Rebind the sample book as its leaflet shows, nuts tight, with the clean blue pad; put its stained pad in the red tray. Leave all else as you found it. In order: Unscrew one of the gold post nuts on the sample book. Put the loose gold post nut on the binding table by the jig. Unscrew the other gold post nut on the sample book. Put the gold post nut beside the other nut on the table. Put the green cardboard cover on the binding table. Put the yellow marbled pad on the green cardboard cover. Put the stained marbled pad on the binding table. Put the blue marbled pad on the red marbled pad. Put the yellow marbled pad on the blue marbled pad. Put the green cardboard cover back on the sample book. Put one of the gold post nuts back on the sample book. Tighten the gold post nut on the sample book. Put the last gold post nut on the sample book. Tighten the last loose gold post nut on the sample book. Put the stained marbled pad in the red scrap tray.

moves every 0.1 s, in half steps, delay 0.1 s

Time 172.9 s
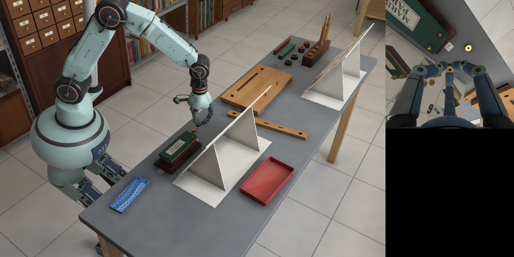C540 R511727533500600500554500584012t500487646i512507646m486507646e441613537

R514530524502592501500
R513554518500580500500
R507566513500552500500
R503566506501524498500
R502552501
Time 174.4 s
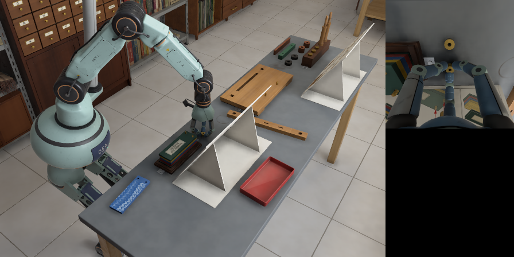C540 R514747537500600500592500539012t500487646i512507646m486507646e452622538

R500510500
R500500500
Rt500507497i492496496m510495495
Ri492495496
hold
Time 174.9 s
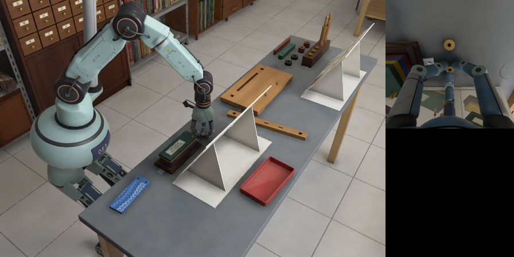C540 R514747537500600500592500539012t500487646i512507646m486508646e452623538

hold
hold
Rt500506498i493496497m509495496
Rt500502499i497498498m504498498
Rt500499500i501500500m499500500
Rt500497500i502501500m498501500
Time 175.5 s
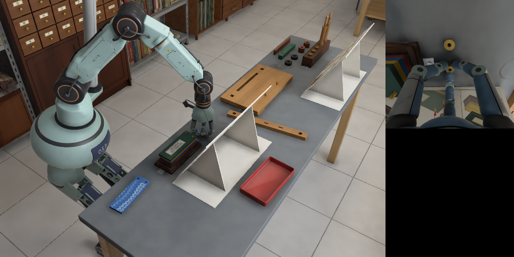C540 R514747537500600500592500539013t500486646i512507646m486508646e452623538

Rt500496500i504502500m496502500
Rt500493500i506504500m495503500
Rm495503500
Rt500494501
Rm498501501
